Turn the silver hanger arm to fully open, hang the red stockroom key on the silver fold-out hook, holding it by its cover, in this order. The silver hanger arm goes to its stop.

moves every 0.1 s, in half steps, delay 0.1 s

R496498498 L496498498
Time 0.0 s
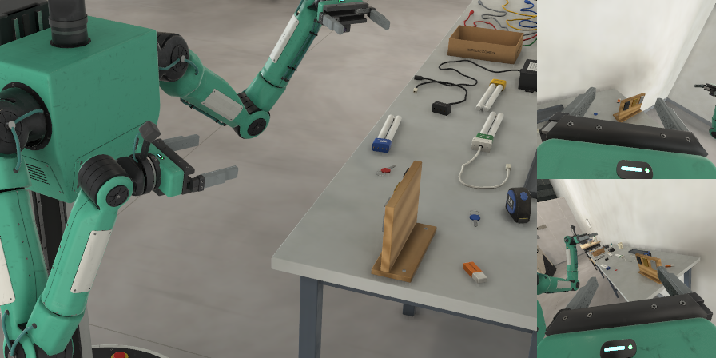C527 R476664601579507562561513421110e395746569 L554648734541507409409497459110e484724786

B498497494
B492490480
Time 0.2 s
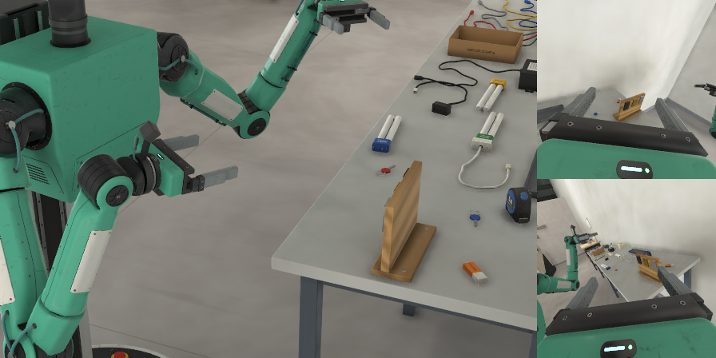C527 R476664601579507561560513421110e395746568 L554648734541507409409496459110e484724786

B485481463
R489498495 B479473449
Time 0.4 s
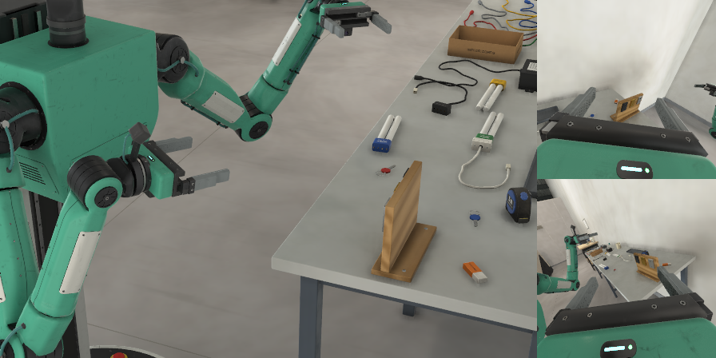C527 R470664597581507558557513419110e390746567 L553649727537507407407496462110e484724783

L489492496 B476469442
B476470441
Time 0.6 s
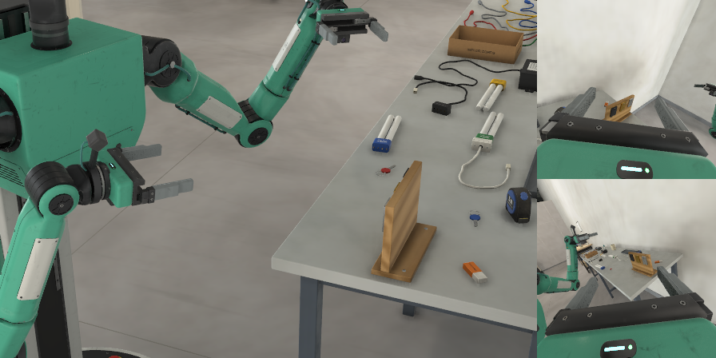C527 R454664587585507551550513415110e375746565 L548648709530507405405497470110e485724773

B479474448
B484481461
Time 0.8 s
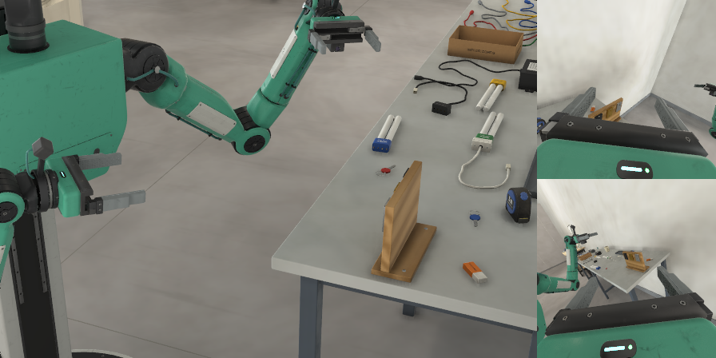C527 R438664579590506544543513411110e357746564 L542648692521507403402497479110e485724761

B492490480
hold
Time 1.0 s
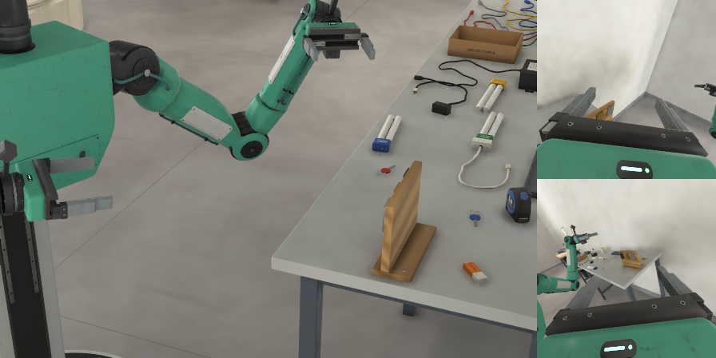C527 R430664575591506540539513409110e345746564 L538648685517507402402497483110e484724753

hold
hold
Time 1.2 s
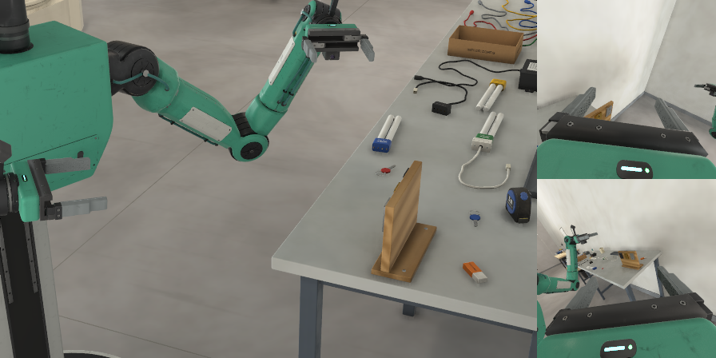C527 R429664575592507539538513408110e342746564 L538648683516507402401496484110e484724751

hold
hold
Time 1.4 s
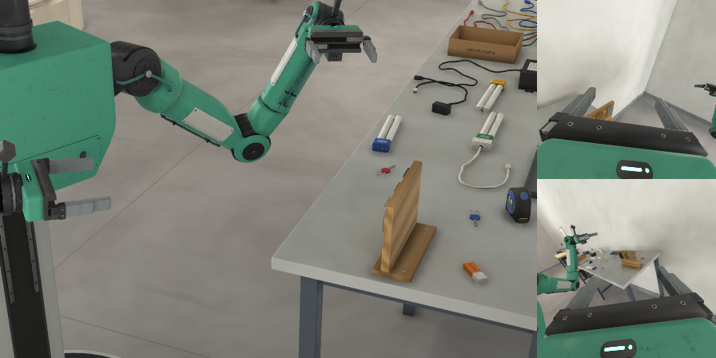C527 R430664575592507539538513408110e343746564 L539649683516507402401496484110e484724751

hold
hold
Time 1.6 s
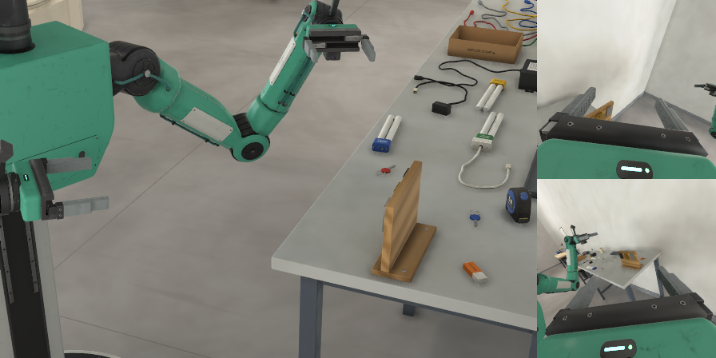C527 R429664575592507539538513408110e342746564 L538648683516507402401497484110e484724751

L499510492503494503487
L498522482508488505474
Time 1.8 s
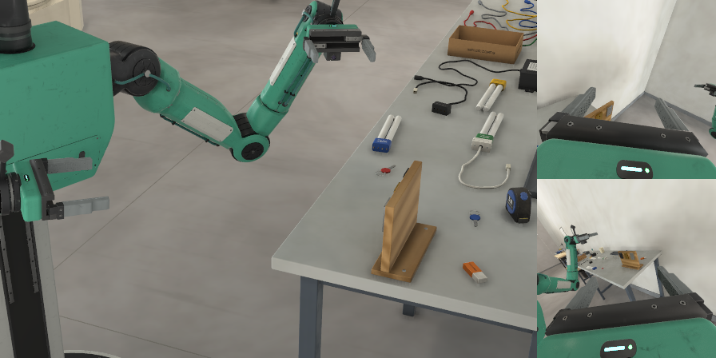C527 R429664575592507539538513408110e342746564 L539649683517508402402496483110e484724751

L497536469514482510500
L499548458519476512485
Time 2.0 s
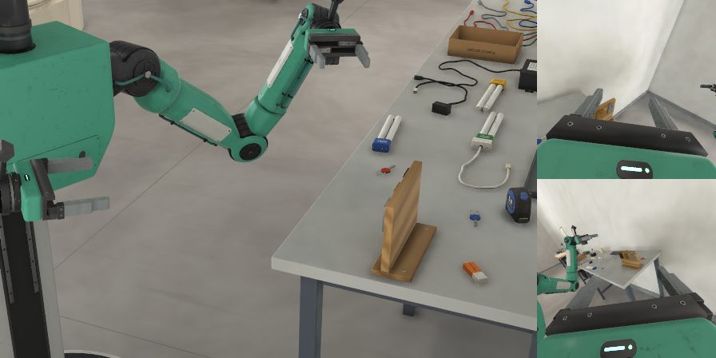C527 R429664575592507539538513408110e342746564 L539652681522512403403494478084e483725752

L502560448523468515500
L502570442526464518487
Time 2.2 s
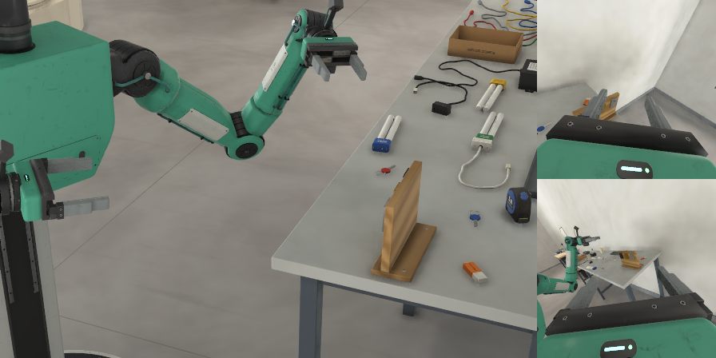C527 R429664575592507539538513408110e342746564 L539658675530521407406491467070e481724755

L502578435529460521500
L500582432530460523487
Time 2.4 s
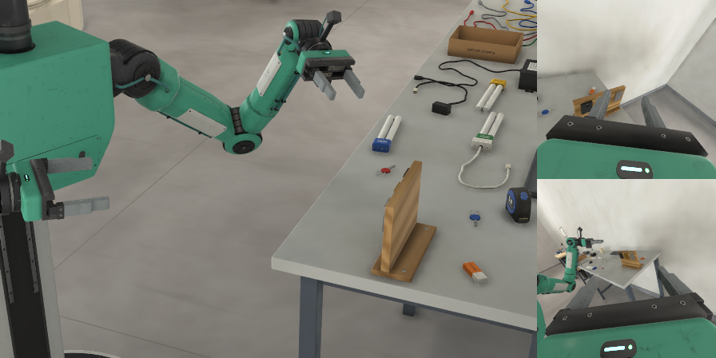C527 R429664575592507539538513408110e342746564 L540666669541533415412488453057e480723758

L502582429530460523500e550428514
L500580432532460522487e568410500
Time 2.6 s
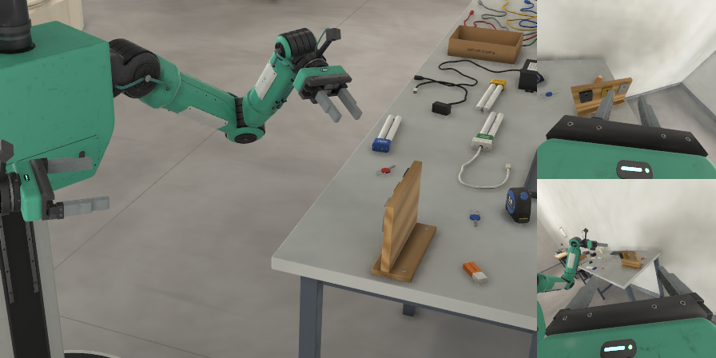C527 R429664575592507539538513408110e342746564 L540676661550546426422487439044e483717761

L500568442528464517500
L502558452523468515500
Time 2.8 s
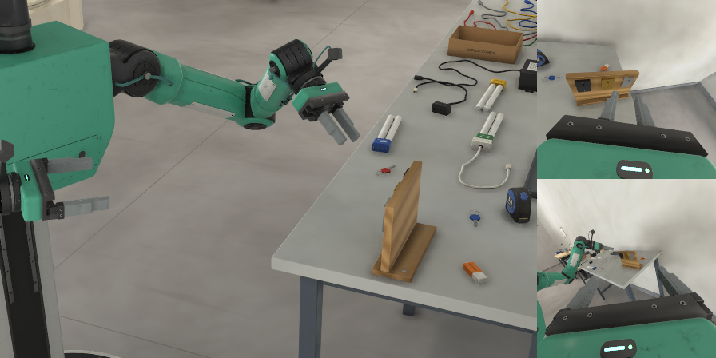C527 R429664575592507539538513408110e342746564 L541684654556557440432489427031e490708761

L504556460521470516487e558482432
L505558456521470518500e550540381
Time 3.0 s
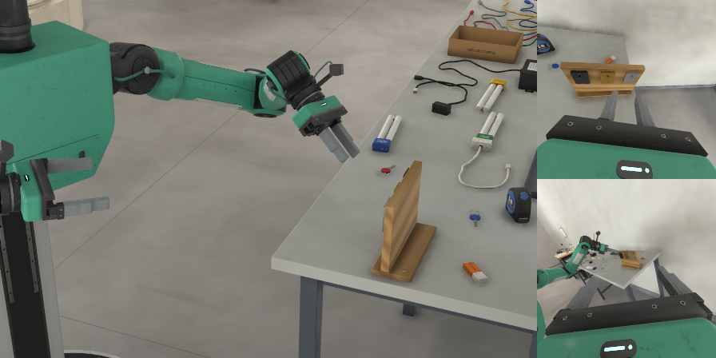C527 R429664575592507539538513408110e342745564 L542690649559565451442492419021e497699759

L501562444523470517500e543556363
L499554445519476512500e532532390
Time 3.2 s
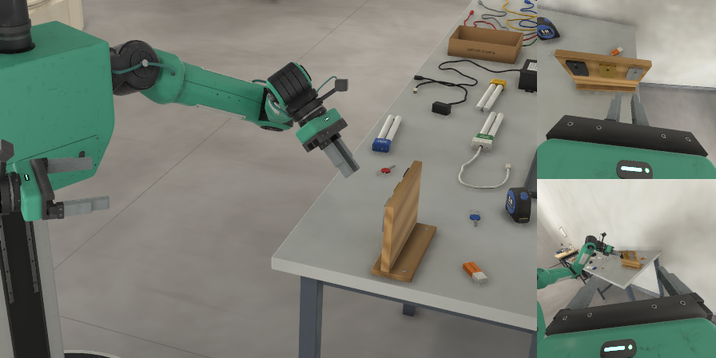C527 R429664575592507539538513408110e343746564 L542697644559572463452495412018e502703748

L499544456514484508500e523502436
L499532473506492504500e515490471
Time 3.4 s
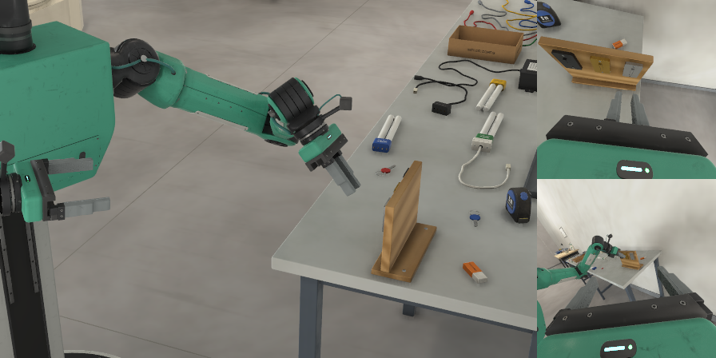C527 R429664575592507539538513408110e343746564 L543703638559577473459499409018e506707735

L500522483e509492488
L499510492e503498497
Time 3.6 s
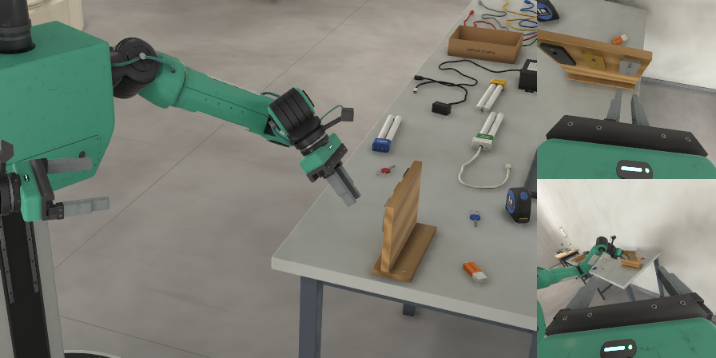C527 R429664575592507539538513408110e343746564 L543707635558578476462500408018e507706732

hold
hold
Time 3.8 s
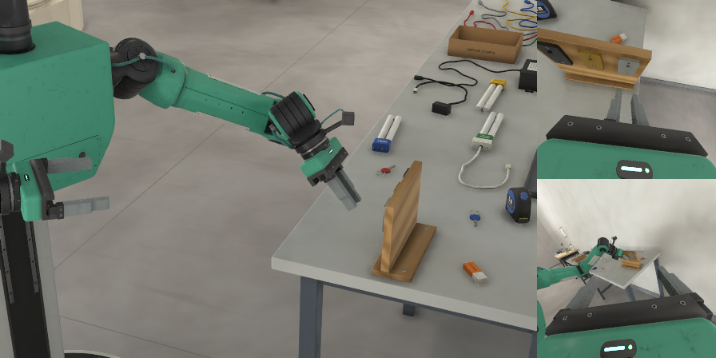C527 R429664575592507539538513408110e343746564 L543708634558578476462500408018e508705732

hold
L498498501
hold
L497496499
L496496500
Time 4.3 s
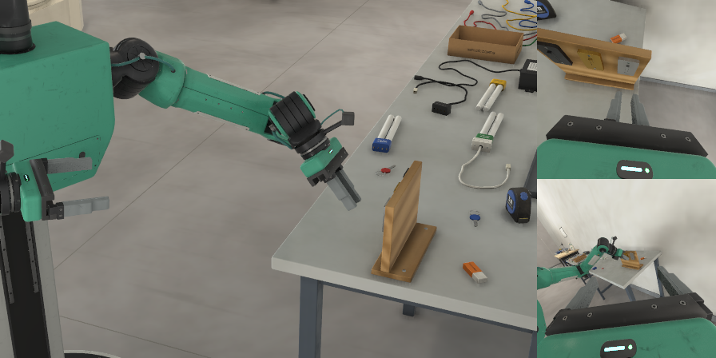C527 R429664575592507539538513408110e343746564 L543708634558578476461500408018e508705732

hold
hold
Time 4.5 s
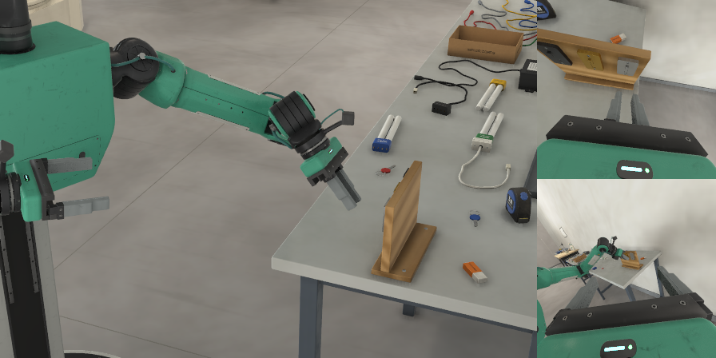C527 R429664575592507539538513408110e343746564 L543707634558578476461500408018e508705731

hold
L510498498
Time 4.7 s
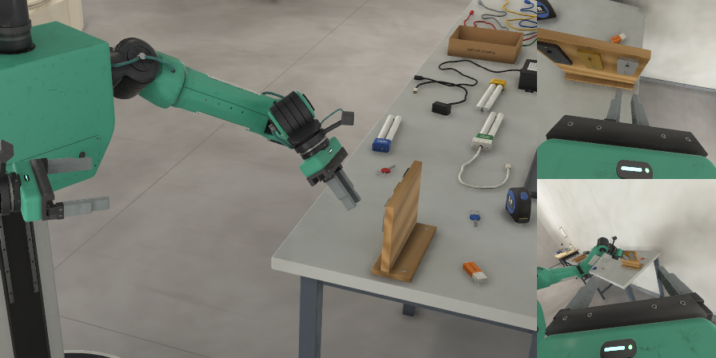C527 R429664575592507539538513408110e343746564 L543707634558578476461500408018e508705732

L526498495
L541498491500498500500
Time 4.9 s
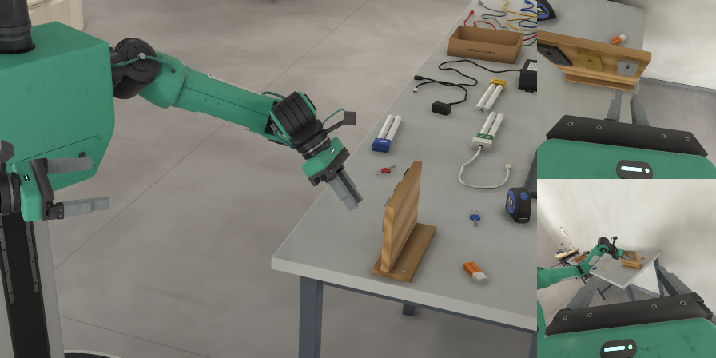C527 R429664575592507539538513408110e343746564 L544707634558578476461500408018e508705731

L547498489
L541498489
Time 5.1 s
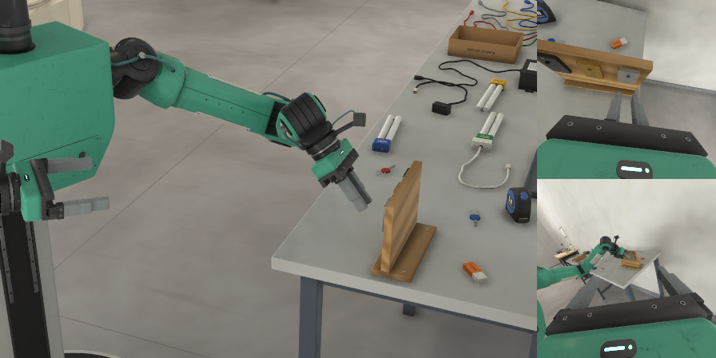C527 R429664575592507539538513408110e343746564 L549708633558578476462500407018e508705730

L528498490
L514496493
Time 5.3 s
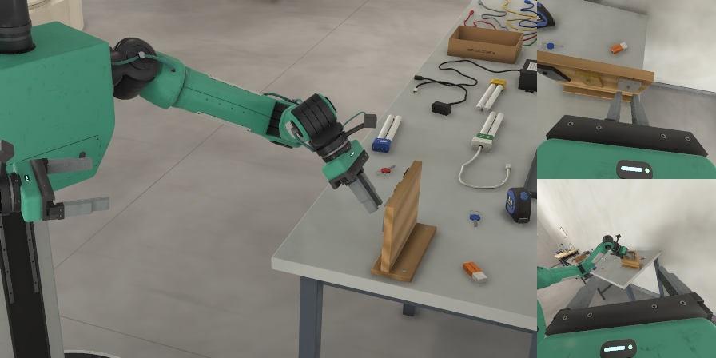C527 R429664575592507539538513408110e343746564 L554708632558578476462500407018e509705728

L507496495
hold
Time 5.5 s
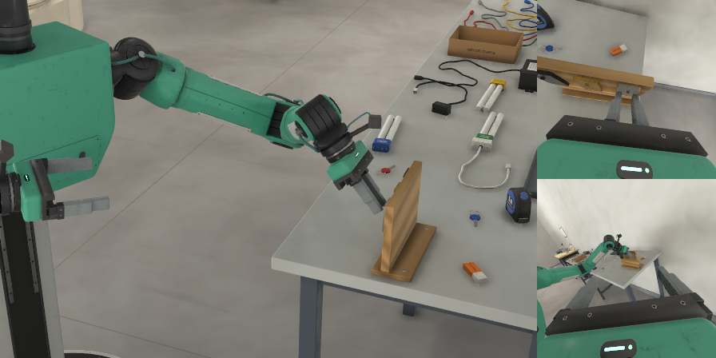C527 R429664575592507539538513408110e343746564 L555708631558578476462500407018e509705727

hold
L498498501500500500489
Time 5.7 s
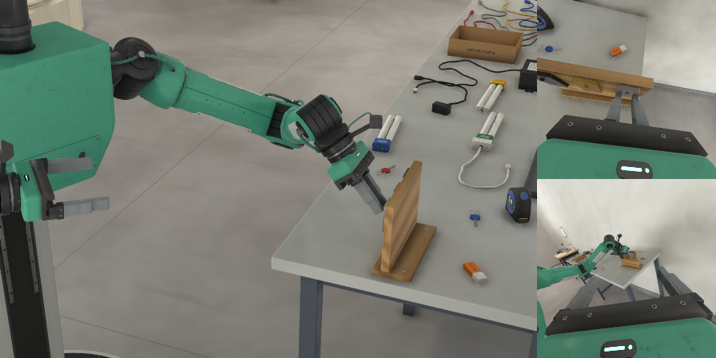C527 R429664575592507539538513408110e343746564 L556708631558578476462500407018e509705727

hold
hold
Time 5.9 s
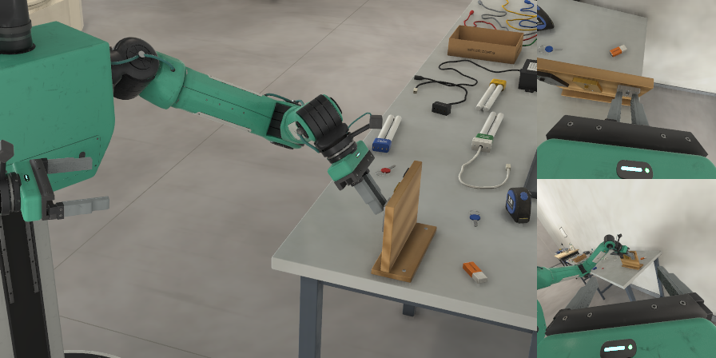C527 R429664575592507539538513408110e343746564 L556708631558578476462500407007e509705727

L499498503499498498497
hold
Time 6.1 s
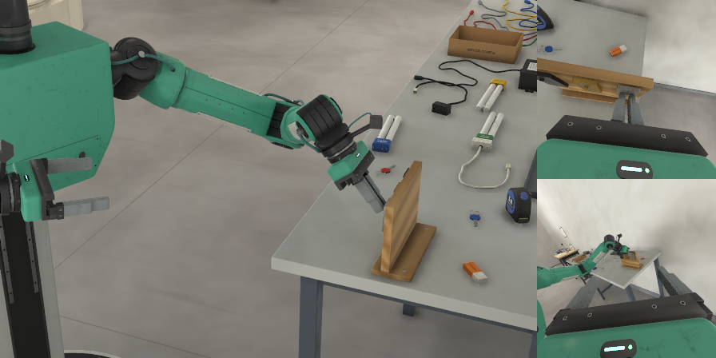C527 R429664575592507539538513408110e343746564 L556708631558578476462500407006e509705727

L499498503500500500500
L498498501500500500506
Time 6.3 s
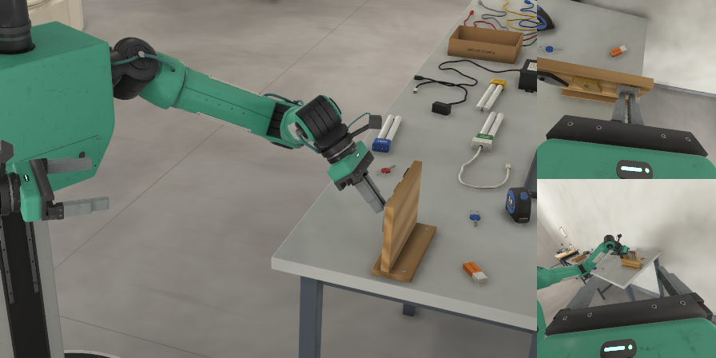C527 R429664575592507539538513408110e343746564 L556708631559577476463500407006e509705727

hold
hold
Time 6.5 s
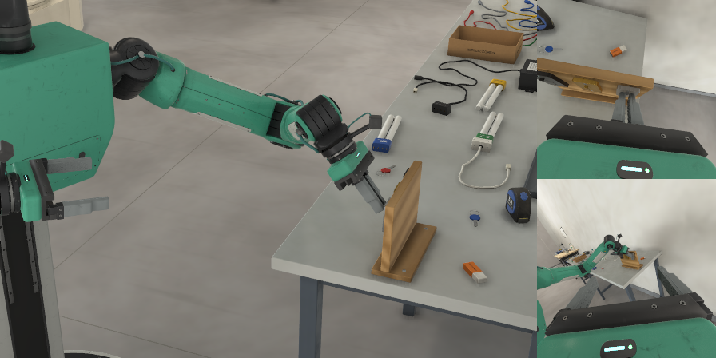C527 R429664575592507539538513408110e343746564 L556708631559578476463500407006e509705727

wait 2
L495498504
L489500506
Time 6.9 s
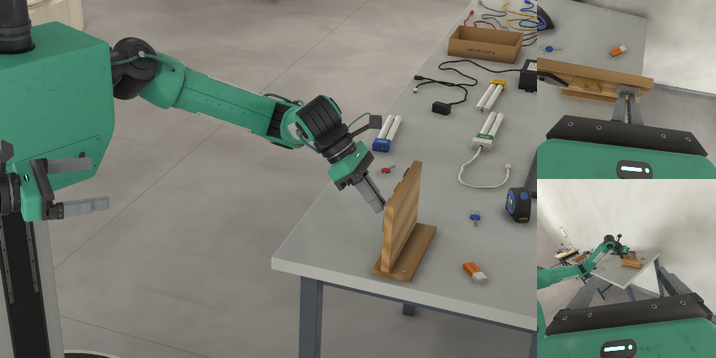C527 R429664575592507539538513408110e343746564 L556708631559578476463500407006e509705727

L484502508
L482506509
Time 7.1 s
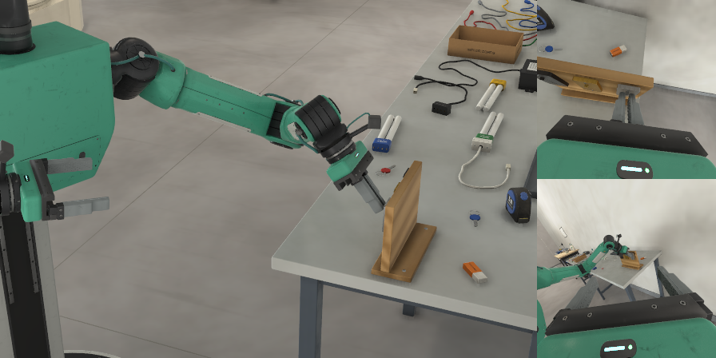C527 R429664575592507539538513408110e343746564 L555708631559577476462500407006e509705728

L482508509
L482512509
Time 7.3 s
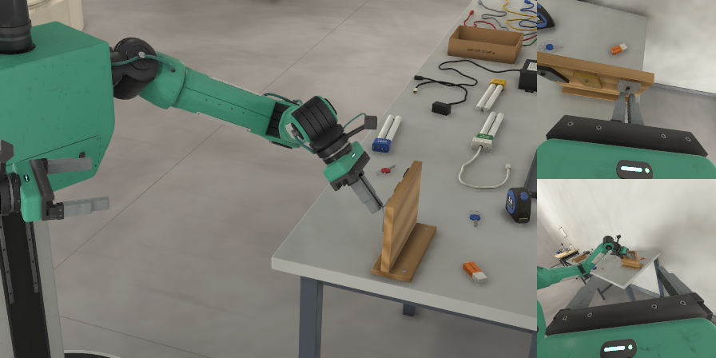C527 R429664575592507539538513408110e343746564 L553708632559577476462500407006e509705729

L483516506
L485518506501500502500
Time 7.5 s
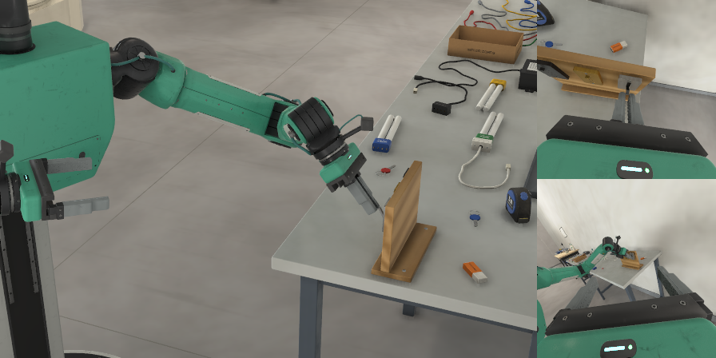C527 R429664575592507539538513408110e343746564 L552710632559577476462500407006e508705730

L489518504
L492516503
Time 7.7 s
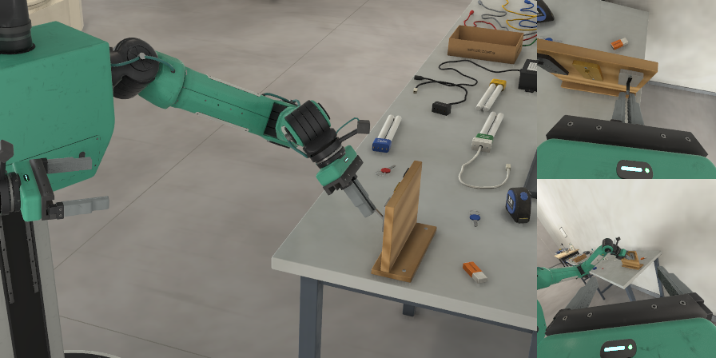C527 R429664575592507539538513408110e343746564 L550712633559577476462500407006e508706731

L496516501
L498514501
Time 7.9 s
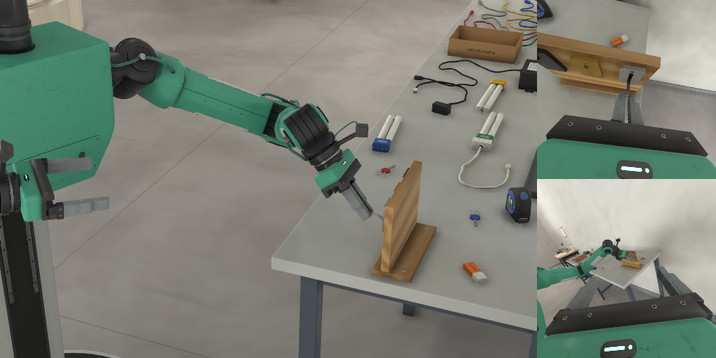C527 R429664575592507539538513408110e343746564 L550714633558578476462500407006e507707732

L498510501
L500506500
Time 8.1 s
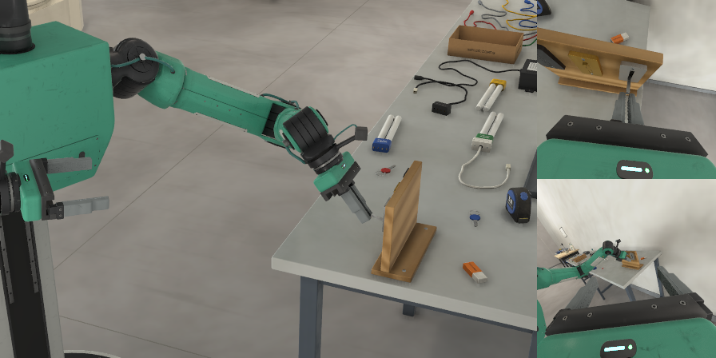C527 R429664575592507539538513408110e343746564 L549715633558578476462500407006e507707732

L500504500
hold
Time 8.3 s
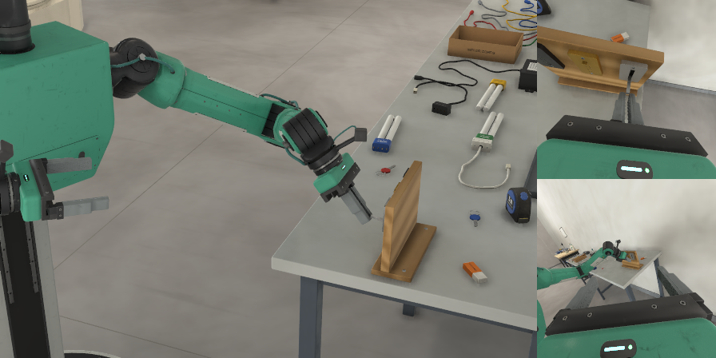C527 R429664575592507539538513408110e343746564 L549716633559577476462500407006e506707733

hold
L498498501500500500500
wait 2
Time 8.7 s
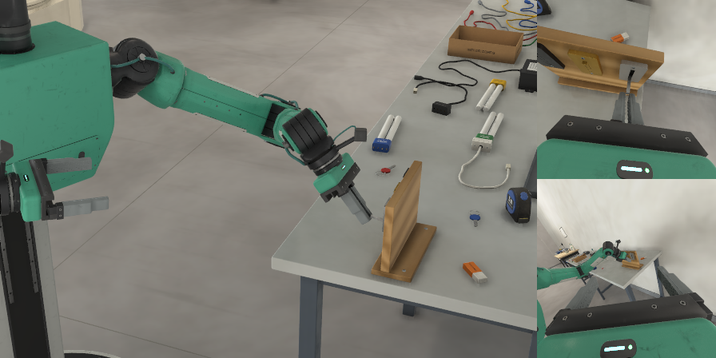C527 R429664575592507539538513408110e343746564 L549716633559577476463500407006e506707733

hold
L500498500500500500512
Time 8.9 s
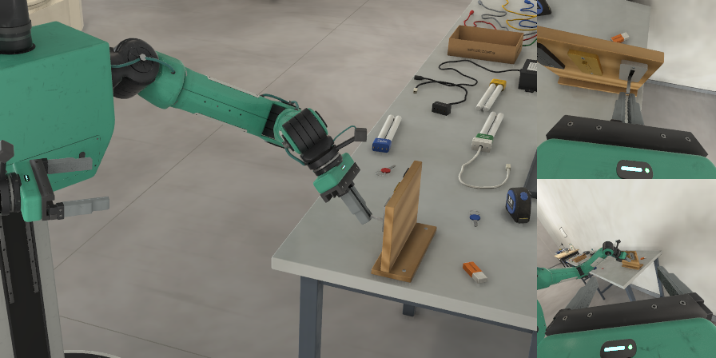C527 R429664575592507539538513408110e343746564 L549716633559577476463500407006e507707733

hold
hold
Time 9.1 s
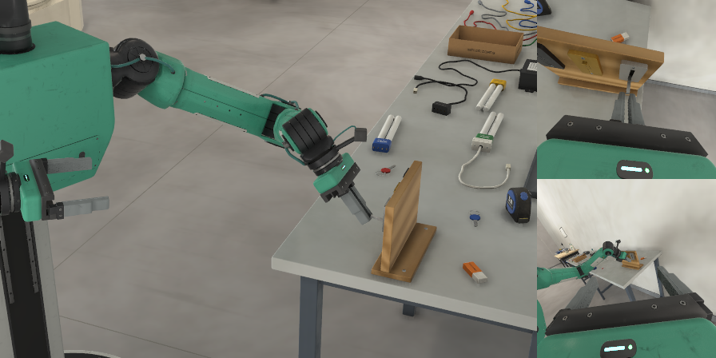C527 R429664575592507539538513408110e343746564 L550716633559577477463500407017e507707732

hold
L491496503500500500509
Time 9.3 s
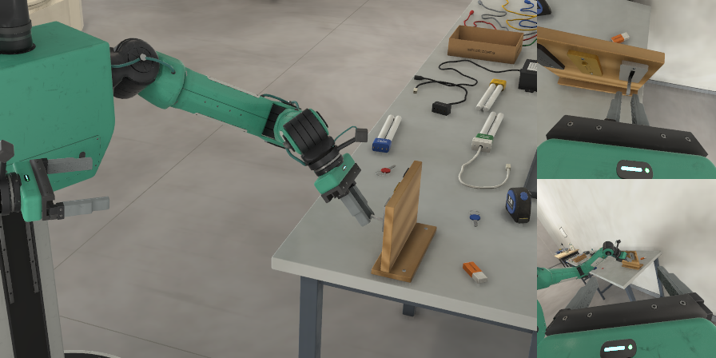C527 R429664575592507539538513408110e343746564 L550716633559577477463500407018e507707732

L480496509
L470492522500496500509
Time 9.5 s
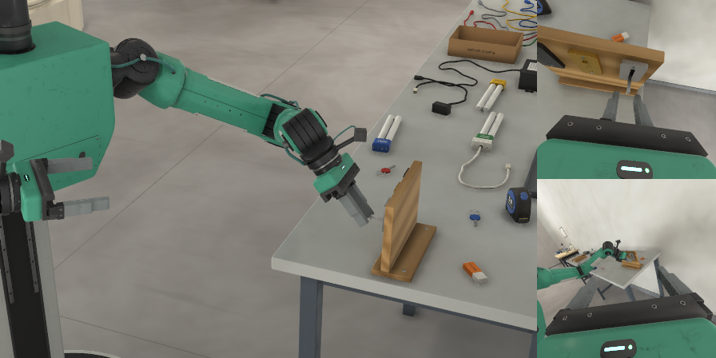C527 R429664575592507539538513408110e343746564 L549716634559578477463500407027e506707733

L467482542501490502500
L477474566501480502508
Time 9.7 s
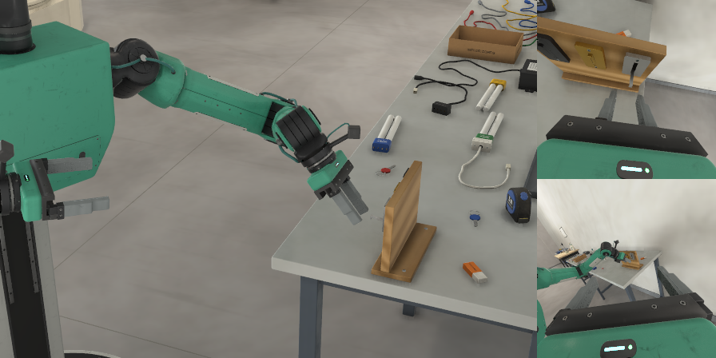C527 R429664575592507539538513408110e343746564 L545715637559578478464500407036e506707735

L501468589501470504500
L522470605501462504509e496446563
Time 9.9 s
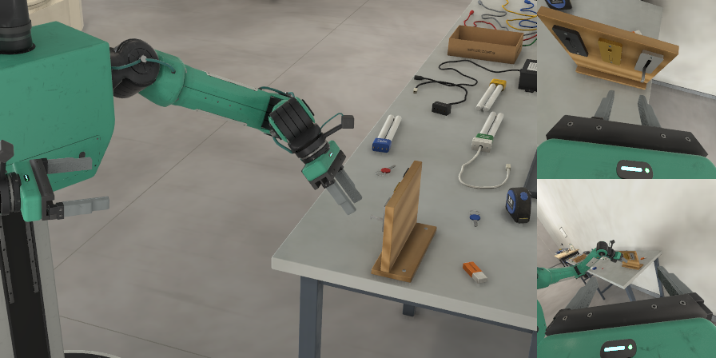C527 R429664575592507539538513408110e343746564 L544712645560578483473500404044e505704739

L534470615501458504500
L538474620501458504509
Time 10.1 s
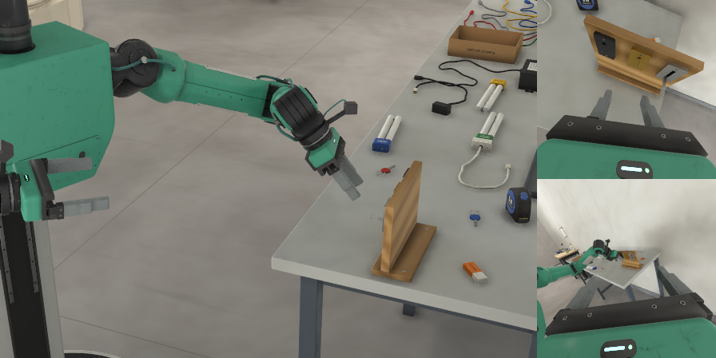C527 R429664575592507539538513408110e343746564 L546709653561579489483500401053e505699746

L539484622501458504500
L534494615501460504500
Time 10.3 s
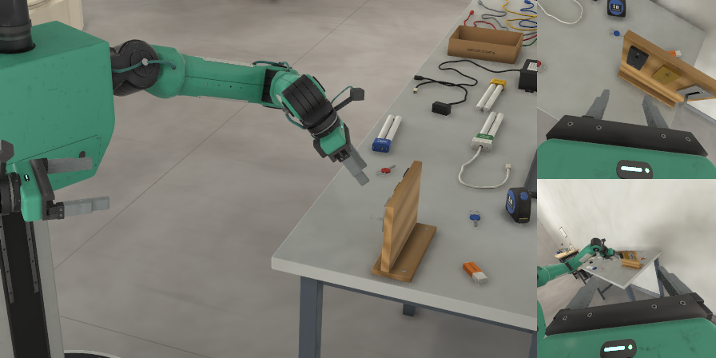C527 R429664575592507539538513408110e342746564 L550707666561580499499500400062e503691754

L526500595501466504500
L521502575501474502500e482402545
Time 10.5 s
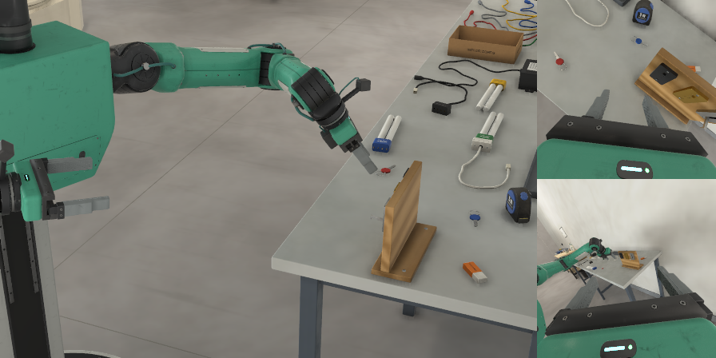C527 R429664575592507539538513408110e342746564 L555706682558581510517500401062e500682763

L519502568501476502500e482344539
L522504583500470504500e477324524
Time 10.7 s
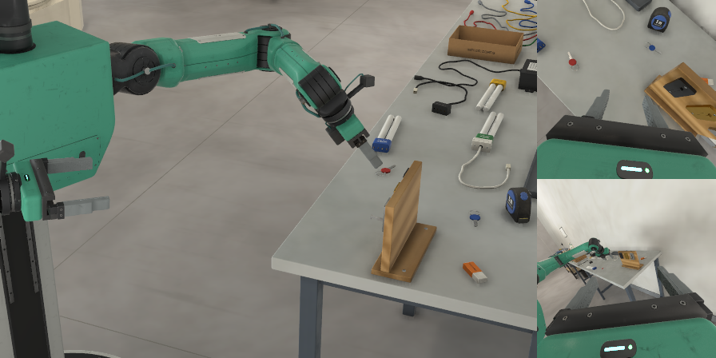C527 R429664575592507539538513408110e342746564 L558707689557581515526500403062e498672768

L529508607500462504500
L532524616497458503500
